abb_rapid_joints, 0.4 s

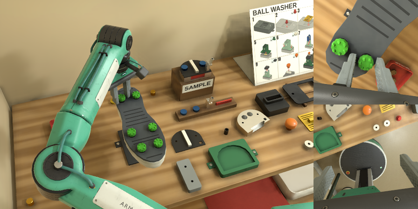R joints 129 29 -82 87 -54 115 -111, 486 -121 395, 0 0 -100, 0 -100 0, 110. L joints 126 58 -110 85 107 -102 60, 598 444 208, 0 0 -100, -57 82 0, 32. Torso joints 449. Base. Camera -136 428 934, 68 -9 -72, -13 -99 0
T_ROB_R: MoveAbsJ [128.7,28.7,-82.4,87.3,-54.3,115.2,-110.8], vmax, fine, tool0;
T_ROB_R: g_MoveTo 110.0;
T_ROB_L: MoveAbsJ [125.6,58.1,-110.3,84.7,107.1,-101.7,60.0], vmax, fine, tool0;
T_ROB_L: g_MoveTo 32.2;
Set_torso [449.2];
Set_base [0.0,0.0,0.0];

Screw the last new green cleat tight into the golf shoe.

T_ROB_R: MoveAbsJ [128.6,28.8,-82.4,87.6,-54.3,115.0,-110.7], vmax, fine, tool0;
T_ROB_L: MoveAbsJ [128.0,57.7,-114.3,84.9,108.6,-100.1,101.5], vmax, fine, tool0;
T_ROB_L: g_MoveTo 31.6;
Set_torso [450.8];
Set_base [0.0,0.1,0.0];
